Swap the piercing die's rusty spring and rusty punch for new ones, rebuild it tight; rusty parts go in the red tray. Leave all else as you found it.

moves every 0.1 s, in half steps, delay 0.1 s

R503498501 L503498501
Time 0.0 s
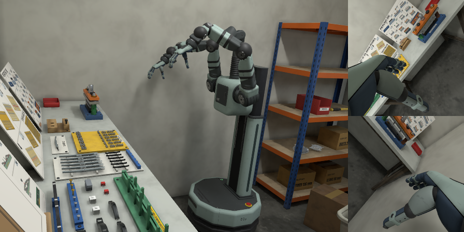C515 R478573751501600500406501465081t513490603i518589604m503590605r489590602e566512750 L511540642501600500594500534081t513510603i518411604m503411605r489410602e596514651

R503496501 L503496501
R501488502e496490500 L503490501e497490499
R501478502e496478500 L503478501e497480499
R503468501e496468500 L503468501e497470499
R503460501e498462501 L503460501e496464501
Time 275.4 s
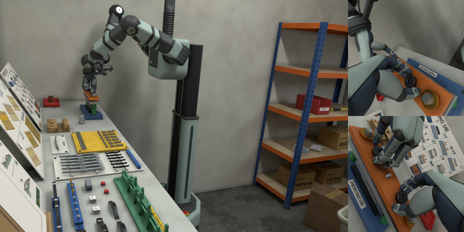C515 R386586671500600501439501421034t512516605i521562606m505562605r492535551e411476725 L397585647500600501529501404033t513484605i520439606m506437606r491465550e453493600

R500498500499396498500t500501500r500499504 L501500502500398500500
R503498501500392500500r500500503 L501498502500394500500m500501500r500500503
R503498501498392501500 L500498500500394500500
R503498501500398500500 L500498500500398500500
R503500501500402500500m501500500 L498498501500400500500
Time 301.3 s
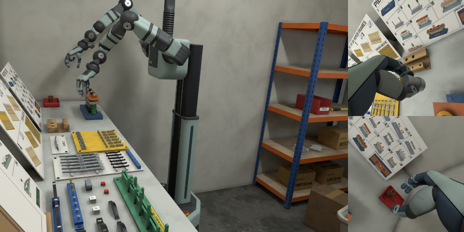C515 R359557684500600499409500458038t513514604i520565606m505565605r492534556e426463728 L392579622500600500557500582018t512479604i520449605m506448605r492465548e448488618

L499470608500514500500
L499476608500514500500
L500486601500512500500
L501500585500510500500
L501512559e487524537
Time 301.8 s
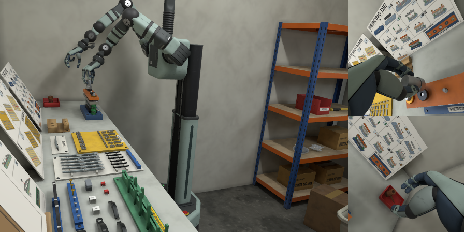C515 R359557684500600499409500458038t513514604i520565606m505565605r492534556e426463728 L391572650500600500566500575018t513479604i520449605m506448605r491464547e447484636

L501522530502504499500e483530513
L501520508e487524501
L504508499501500502500
hold
hold
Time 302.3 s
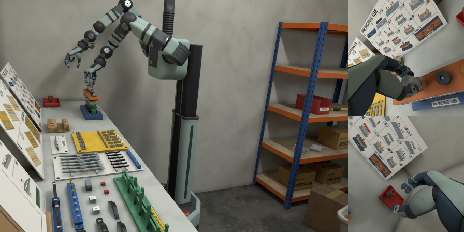C515 R358557684500600499409500458038t513514604i520565606m505565605r492534556e426463728 L390576659501600500569499573018t513479604i520449605m506448605r491464547e444489641

hold
L502498499
hold
L501504497
L501508497
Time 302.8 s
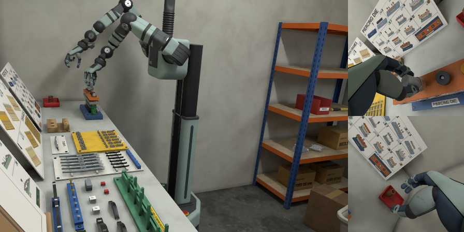C515 R358557684500600499409500458038t513514604i520565606m505565605r492534556e426463728 L391576659500600500569500573018t513479604i520449605m506448605r491464547e445489641

R504498499 L504508499
L504508499t501486496m499508496
L504510499
L504510499
L504508499
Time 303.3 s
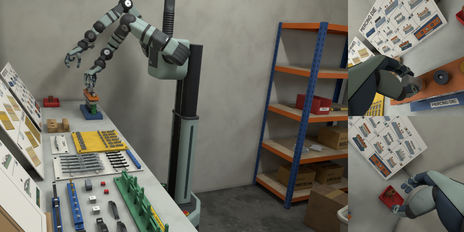C515 R359557684500600499409500458038t513514604i520565606m505565605r492534556e426463728 L390579659500600500569500573018t513480604i520449605m505448605r491464547e444491641

L502506499
L502498499
hold
hold
L504498499
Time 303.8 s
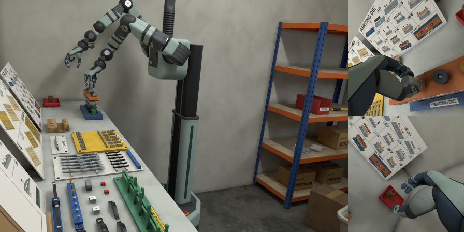C515 R359557684500600499409500458038t513514604i520565606m505565605r492534556e426463728 L390580659500600500569500573018t512480604i520450605m505449604r491464547e443491642

hold
hold
L502498499500506500500
L502498499500542500500
L501500502500580500500
L503500501500596500500
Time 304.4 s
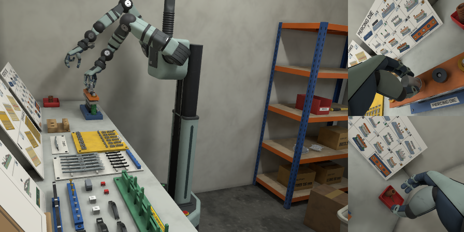C515 R359557685500600499409500458038t513514604i520565606m505565605r492534556e426463728 L390580659501600500582499557018t513480604i520450605m505449604r491464547e445488634

L503498501501600502500
L503500501501600502500
L503500501500600500500
L503500501500600500500
L503500501502600499500t498485497i499505498m500506498
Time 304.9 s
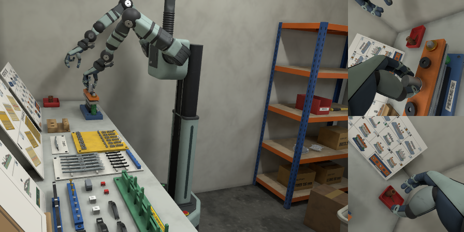C515 R359557684500600499409500458038t513514604i520565606m505565605r492534556e426463728 L391580660501600499595499468018t514480604i520450605m505449604r491464547e452487610

L504500499503600501500
L504500499501602502500
L504500499500602500500
L502502499500602500500
L504502499500600500500
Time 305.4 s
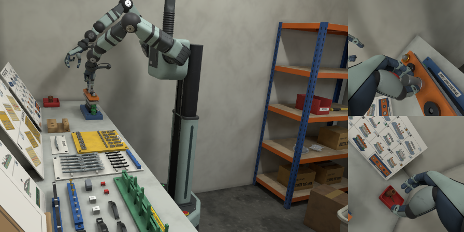C515 R359557684500600499409500458038t513514604i520565606m505565605r492534556e426463728 L391580660500600500530500405018t514479605i520449605m505448605r491464547e449494608

L504502499500600500500
L504502499497602499500
L504500499497602499500t497487497i498507498
L506502498498600501500
L505500496500582500500
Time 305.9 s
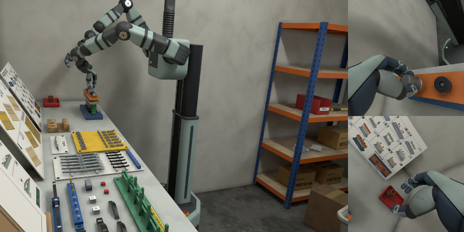C515 R359557684500600499409500458038t513514604i520565606m505565605r492534556e426463728 L392580660500600501441500419018t514479605i520448605m505448605r491464547e439505625

L504500499497542499500
L504500499497512499500
hold
hold
L504498499500500500500
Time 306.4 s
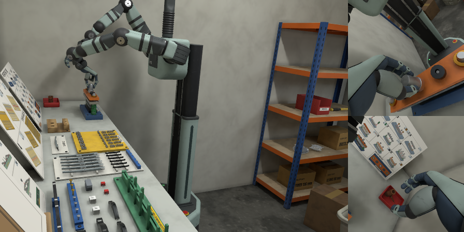C515 R359557684500600499409500458038t513514604i520565606m505565605r492534556e426463728 L392580659500600501421500439018t512479605i520449605m504448605r491464547e438508630

hold
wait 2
L502500499500498500500t498491498i500505499m500506498
L503502501500496500500t500498500i500501500m500501500
L503502501500490500500t500501500i500499500m500499500
L502502499500476500500
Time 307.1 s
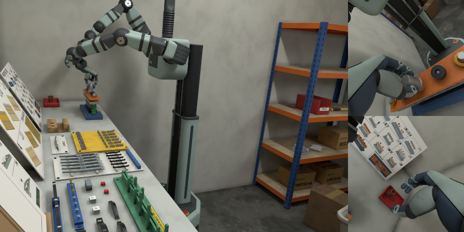C515 R359557684500600499409500458038t513514604i520565606m505565605r492534556e426463728 L392580659500600501422501438019t512479605i520449606m504448605r491464547e438508629

L501502502500444500500t500501500i499499500m500499500
L501500502500412500500i499499500m500499500
L502496499500396500500t500504500i499497500m500496500
L502496499500392500500i500492499m500494500r500501503
L501496502502392499500t500502500r501502505
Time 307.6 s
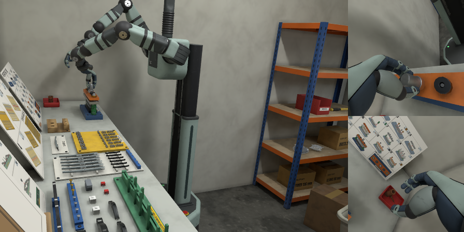C515 R358557684500600499409500458038t513514604i520565606m505565605r492534556e426463728 L391580660500600500470500404024t512482605i519445606m504445605r491464547e443499618

L499498503502394499500t500499500i500496500m501497500r501502506e537470447
L498498501500394500500r500501505
L497498499500392500500t500498500i500501500
L497498499500392500500r500500502
L500498500498394501500
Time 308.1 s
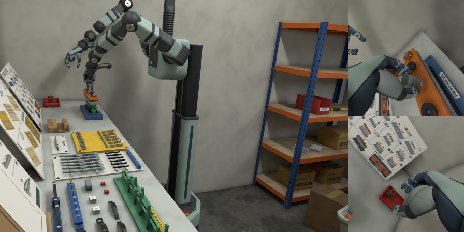C515 R359557684500600499409500458038t513514604i520565606m505565605r492534556e426463728 L391580660501600500565499424030t512483605i519439606m505440605r491466554e452489607

L500500500498394501500
L500500500500392500500e476490582
L500498500500392500500
L499498498498392501500
L499500498498392501500e468536600
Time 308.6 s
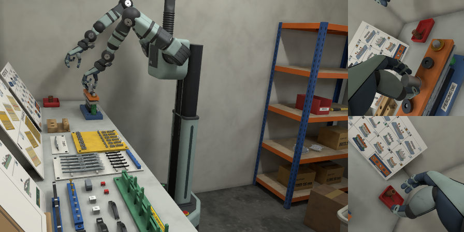C515 R359557684500600499409500458038t513514604i520565606m505565605r492534556e426463728 L391580659501600501597499523030t512482605i520440605m505440605r492466555e447485630

L502500499500398500500t501499499e469554581
L504500499500436500500
L506502498500476500500
L506500498
hold
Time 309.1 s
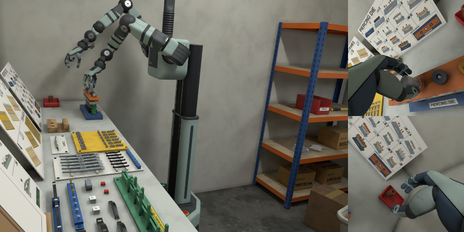C515 R358557684500600499409500458038t513514604i520565606m505565605r492534556e426463728 L390580659500600501568500573029t513482604i520440605m505440605r492466555e443492641

hold
hold
Lt500497500i500503500m500504500
Lt500496500i500505500m500506500
hold
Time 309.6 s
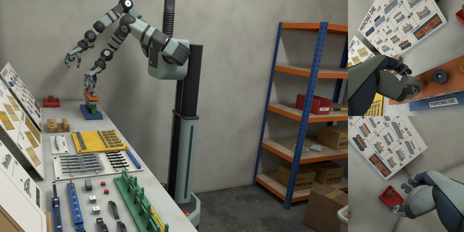C515 R358557684500600499409500458038t513514604i520565606m505565605r492534556e426463728 L391580659500600500568500573027t513481604i520441605m505442606r492466555e443492641

Lt500501500i500505500m500506500
Li500505500m500506500
Li500505500m500501499
Li500505500
Li500505500m500499499
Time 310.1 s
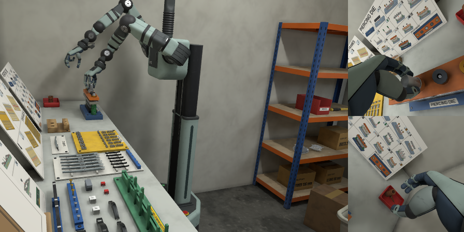C515 R358557684500600499409500458038t513514604i520565606m505565605r492534556e426463728 L390580659500600501568500573022t513482604i520449605m506447606r492466555e443492641

Lt500495499i500501499m500504499
Lt500490498i499503498m500506498r500500498
Lt501486497i499505497m499507498
Lt500490498i499505498m499506498r500500497
L502498499500524500500
L500498500500568500500r500500498
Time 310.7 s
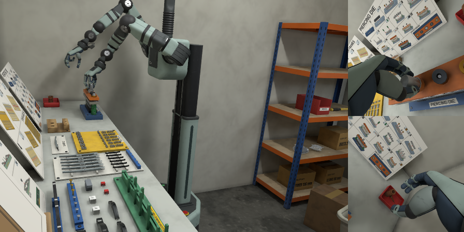C515 R358557684500600499409500458038t513514604i520565606m505565605r492534556e426463728 L390580659500600501568500573019t513480604i520449605m505448605r492466553e443492641

L502498499500600500500r500500498
L502498499501610502500
L502498499501610502500t500488498i499505499m500506498r500500498e528500382
L503498501501610502500t499487497r500500498
L502498499501610502500t498486496i499506498m500506497r500499498
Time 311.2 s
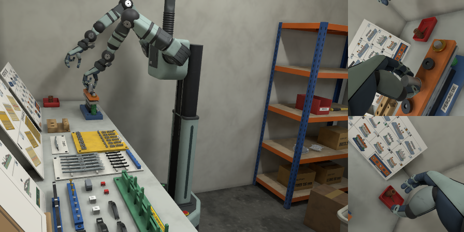C515 R359557684500600499409500458038t513514604i520565606m505565605r492534556e426463728 L391580660501600500599499487018t515480604i520450605m505449605r492466550e450487613

L502498499501610502500
L502500499501610502500r500499499
L502498499500612500500t498487497r500499499
L502498499500612500500
L501500497500610500500
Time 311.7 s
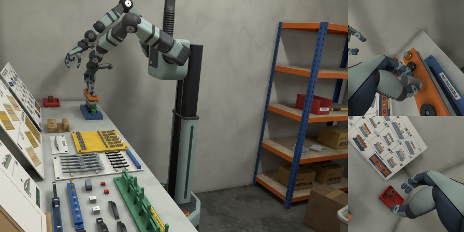C515 R359557684500600499409500458038t513514604i520565606m505565605r492534556e426463728 L391580660500600500549500413018t515480604i520450605m505449605r492465548e451492605

L503500497500612500500
L504500499500612500500
L504500499500610500500t496487497r500499499
L503500497498610501500
L502498499498586501500
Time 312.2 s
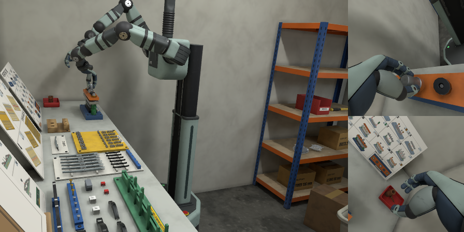C515 R359557684500600499409500458038t513514604i520565606m505565605r492534556e426463728 L392580659500600501442501419018t514479604i520450605m505448605r492464547e439505625

L503498501497544499500
hold
hold
hold
L501498502500498500500t499494499i499503499m500504499
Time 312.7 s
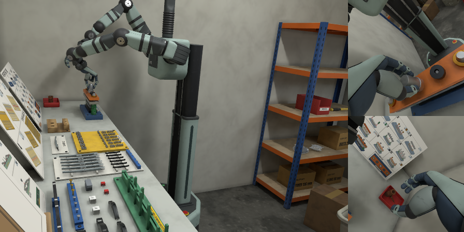C515 R359557684500600499409500458038t513514604i520565606m505565605r492534556e426463728 L392580659500600500421500439018t513479604i520449605m505447605r492463546e438509630

L501498502500496500500t501500500i500500501m500501500
L501498502500488500500t500501500i500499500m500499500
L501500502497474499500
L501500502497442499500t499501500i500500499m500499499
L501498502500410500500i500499500
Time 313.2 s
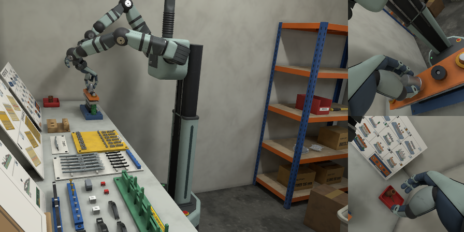C515 R358557684500600499409500458038t513514604i520565606m505565605r492534556e426463728 L392580660500600500430500428022t514480604i520447605m505446605r492463546e439505625

L501496502500396500500t500504500i500496500m500496500e537454417
L502496499500394500500t500505499
L502498499500394500500
L498498501501392502500t500501500i500496500m500497500r500501503
L498498501501392502500t500497501r500502505
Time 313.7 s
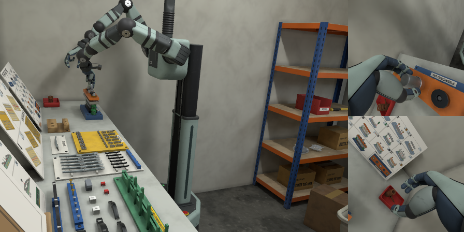C515 R359557684500600499409500458038t513514604i520565606m505565605r492534556e426463728 L391580660501600500510500401030t513485604i520443605m505442605r492463546e447496609

L498498501500394500500r500502506
L498498501500394500500r500501505
L498498501500394500500r500501504
L499498498500392500500t499499500
L499500498500392500500
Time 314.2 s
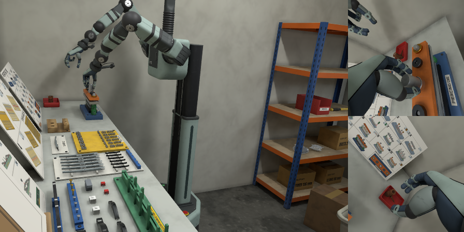C515 R359557684500600499409500458038t513514604i520565606m505565605r492534556e426463728 L391580659501600500593499464030t513482605i520440605m505440605r492466554e451488611

L500500500498394501500
L500498500498392501500
L502498499500392500500e469528608
L504500499500398500500
L504502499500434500500t501499499
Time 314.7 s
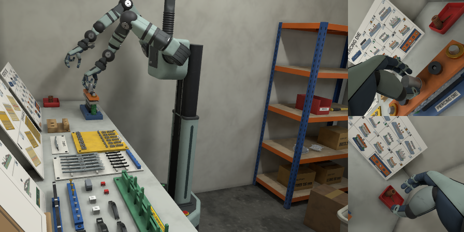C515 R359557684500600499409500458038t513514604i520565606m505565605r492534556e426463728 L390580659500600501586499550030t512482605i520440605m505440605r492466555e445489633

hold
hold
L506498498
Lt500501500i500502500m501501500
Li500506500m500505500
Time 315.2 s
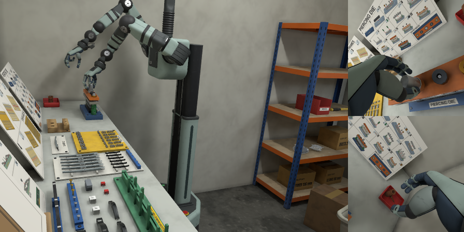C515 R359557684500600499409500458038t513514604i520565606m505565605r492534556e426463728 L391580659500600501569500573030t513482604i520440605m505440605r492466555e443492641

hold
Li500506500m500505500
Li500506500m500505500
Li500506500m500505500
Li499506500m501500500
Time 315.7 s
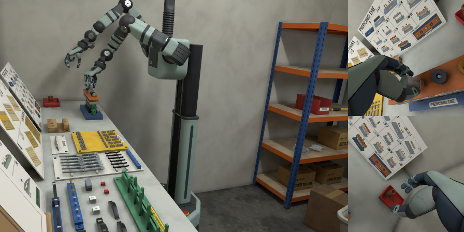C515 R358557684500600499409500458038t513514604i520565606m505565605r492534556e426463728 L390580659500600501569500573023t513483604i520448606m505446605r492466555e443492641

Lt500498500i499502499m500501499
Lt500493499i499503498m500503498
Lt500488498i499506497m499506498r500500498
L504500500500506500500t501486497i499508497m500507497
L502500499500546500500t501492499i499506499m500505499r500500497
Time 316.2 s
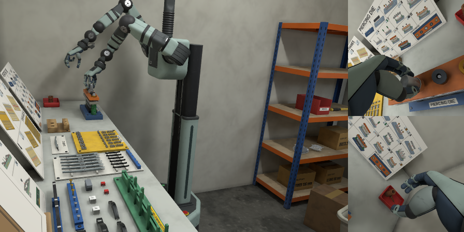C515 R358557684500600499409500458038t513514604i520565606m505565605r492534556e426463728 L390580659500600501569499572019t513480604i520450605m505448605r492466554e443492641

L502498499500588500500i499506498
L504498500501606502500t500491498m500505498r500500498e524478390
L504500500501610502500t499489498i498506498m500505498r500500498
L504500500501610502500t499488497m500506497r500500498
L504498500501610502500r500500498
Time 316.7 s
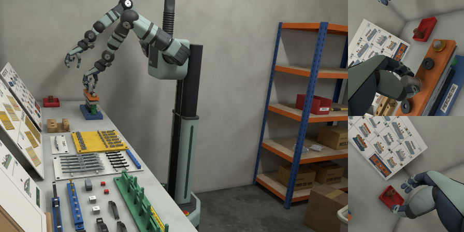C515 R359557684500600499409500458038t513514604i520565606m505565605r492534556e426463728 L391580660501600500600499497018t514480604i520451605m505448605r492466551e448487620

L504498499500610500500i499507497r500500498
L504498499501610502500r500499498e507532450
L504498499501612502500
L503498497501612502500
L503498497501612502500
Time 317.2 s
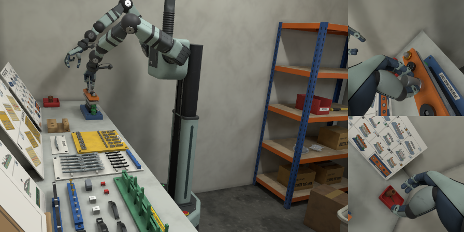C515 R359557684500600499409500458038t513514604i520565606m505565605r492534556e426463728 L392580660500600500540500408018t514479604i521451605m506448605r492465548e450493605

L503498497500610500500t498489497r500499499
L503500497500610500500
L503500497498612501500
L503498497498612501500
L503498497498602501500
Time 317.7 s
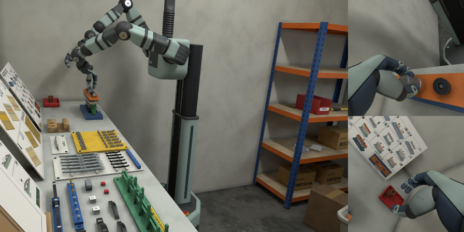C515 R359557684500600499409500458038t513514604i520565606m505565605r492534556e426463728 L392581660500600500450500413018t514479604i521451605m506448605r492465547e442501619

L503498497500564500500
L504498499499524498500
hold
L502498499498500501500
Lt499492498i499505499m499505498r500499500
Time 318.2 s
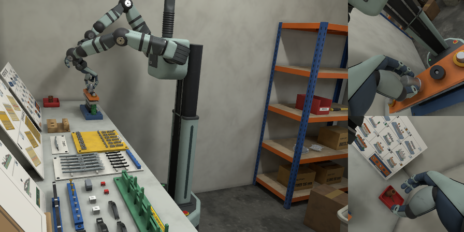C515 R359557684500600499409500458038t513514604i520565606m505565605r492534556e426463728 L392581659501600501421501439018t513479604i521451605m506448605r492465547e438508630

Lt500497499i500502499m500502499r500499500
L502498499500496500500t500501500i500500499m501500500r500501500
L502498499500488500500i500499500m500499500r500501500
L502498499500476500500t500501500m500499500
L503498501500444500500t500501500i499499500
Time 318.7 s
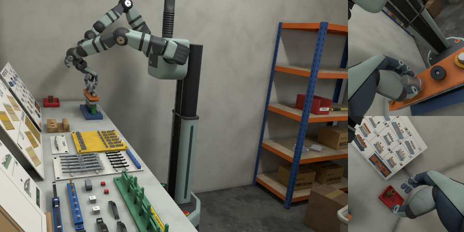C515 R358557684500600499409500458038t513514604i520565606m505565605r492534556e426463728 L392580659500600500427501432021t514481604i521448605m506446605r492465547e438507628

L501500502500412500500t500503500i499498500m500498500
L500498500500396500500t500504500i500497499m500497500
L502496499500392500500t500503500i500497499e540466416
L500496500501394502500t500501500
L500498500501394502500t500498500i500497500m500497500r500501502
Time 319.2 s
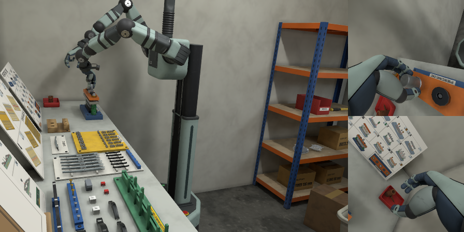C515 R359557684500600499409500458038t513514604i520565606m505565605r492534556e426463728 L392580660501600500510500401028t514484604i521445604m506443605r492465547e448496608

L498498501500394500500t499497500i500495501r500501504
L498498501500392500500r500502505
L498498501500392500500i499497501r500501505
L497498499500394500500i499499500r500500504
L499500498500394500500r500499503e481484557
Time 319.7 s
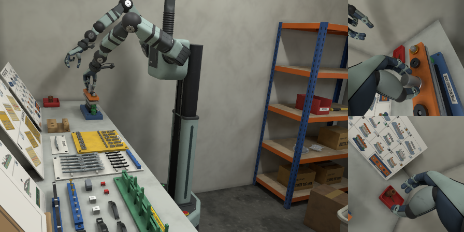C515 R359557684500600499409500458038t513514604i520565606m505565605r492534556e426463728 L391580659501600500589499455029t513482604i520440606m506440605r492467553e452489607

L500500500500392500500
L500498500498392501500r500500501
L500498500498392501500
L502500499500392500500
L503500497500398500500t500500501
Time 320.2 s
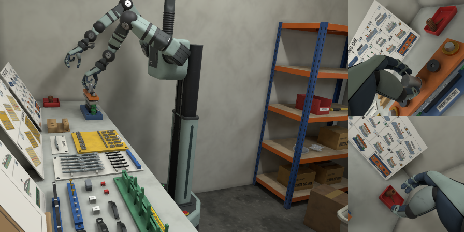C515 R359557684500600499409500458038t513514604i520565606m505565605r492534556e426463728 L391580659501600501591499542029t512482604i520440605m506440605r492466555e446488627

L504500499500436500500t500499501
L504500500500476500500
Lt500499500
hold
hold
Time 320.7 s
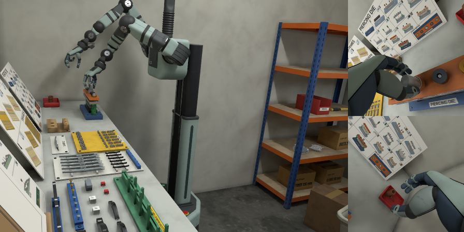C515 R359557684500600499409500458038t513514604i520565606m505565605r492534556e426463728 L391580658500600501568499573029t512482605i520440605m506440605r492466555e443492641

L502500499
hold
L502502499
hold
Lt500500499
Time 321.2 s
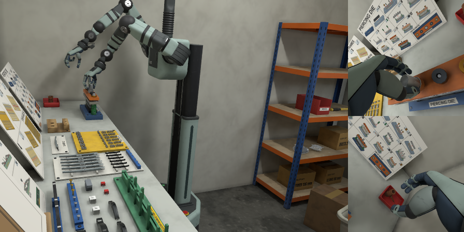C515 R358557684500600499409500458038t513514604i520565606m505565605r492534556e426463728 L391581659500600501568499573029t512482605i520440605m506440605r492466555e443493641

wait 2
Li500503500m500504500
Lt500501500i500505500m500505500
Lm500505500
Li500505500m500505500
Li500505500m500505500
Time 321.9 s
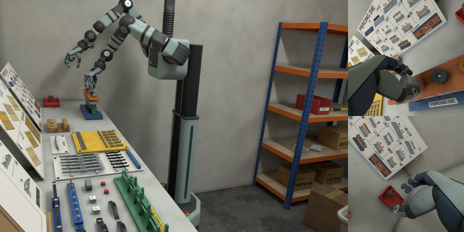C515 R359557684500600499409500458038t513514604i520565606m505565605r492534556e426463728 L391581659500600501568499573025t512483604i520444605m506445605r492466555e443493641

Li500505500m500505500
Li500505500m499500500
L504498499i500505500
Lt500497500i500502499m500503499
Lt501491499i499503498m500506498r500500499
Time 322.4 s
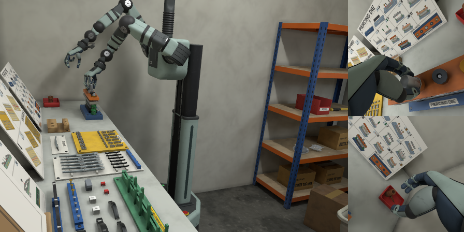C515 R358557684500600499409500458038t513514604i520565606m505565605r492534556e426463728 L390581658500600501568499573022t512483604i520450606m505447606r492466555e443493641

Lr500500497
Lt501491499i499504499m500505498
L503498501498524501500i499505499m500506498
L503498501498568501500r500500498e509482434
L503498501500600500500t500492498i499505498r500500498
L503500501502610499500r500500498
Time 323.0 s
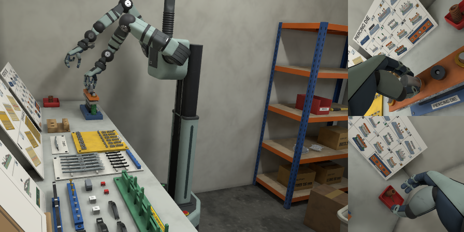C515 R359557685500600499409500458038t513514604i520565606m505565605r492534556e426463728 L390581659501600500588500547019t513481604i520450606m506449606r492466552e445489629

L503498501503610501500
L505498502501610502500t499489498i499506498m499506497r500500498
L505498502501610502500t499488497m499507497
L504498500501610502500t499487497i499507498r500499498
L506498500501612502500e502532465
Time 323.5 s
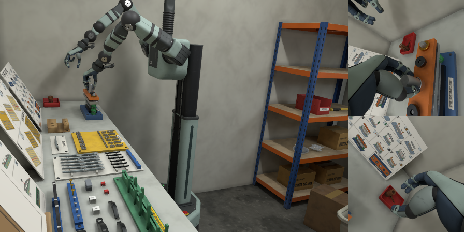C515 R358557684500600499409500458038t513514604i520565606m505565605r492534556e426463728 L391581660501600500586499449018t514480604i520450605m505449605r492466549e452491605

L506498500500612500500
L506498498500612500500t498488497r500499499
L506498498500612500500
L506500498500610500500
L505500496498610501500
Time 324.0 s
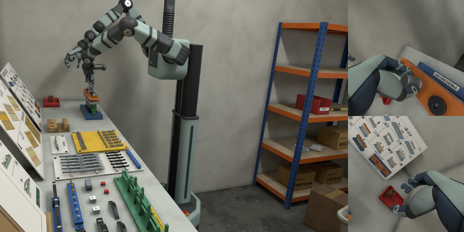C515 R359557684500600499409500458038t513514604i520565606m505565605r492534556e426463728 L392581660500600501500501400018t513480604i520449605m505449606r492464547e445498612

L505500496498610501500
L505500496497610499500
L505498496497586499500
L503498497497542499500
L503498497500512500500
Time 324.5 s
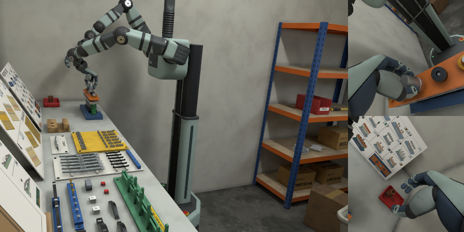C515 R358557684500600499409500458038t513514604i520565606m505565605r492534556e426463728 L392581660500600501424501435018t513480604i520450605m505449606r492464547e438507629

hold
hold
Lt500494499i500503499m500504498
L504498499497494499500t501500500i500499500m500501500
L504498499498488501500t500501500m500499500
